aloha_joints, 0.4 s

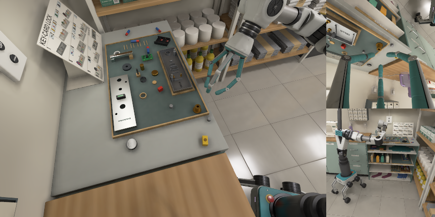R joints 66 84 -32 109 -68 79 82, 534 -290 980, 35 49 -80, -60 77 22, 42, tips 0 -27 200, 24 14 200, -24 14 200. Torso joints 189. Base. Camera 585 121 1466, 18 -50 -84, -97 -24 -7
[1.156, 1.468, -0.562, 1.897, -1.186, 1.383, 1.424, 0.24, 0.000, -0.027, 0.200, 0.024, 0.014, 0.200, -0.024, 0.014, 0.200, 0.189, 0.000, 0.000, 0.000]

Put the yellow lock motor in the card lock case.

[1.485, 1.230, -0.912, 1.872, -1.242, 1.429, 1.225, 0.24, 0.000, -0.027, 0.200, 0.024, 0.014, 0.200, -0.024, 0.014, 0.200, 0.188, 0.000, 0.000, 0.000]
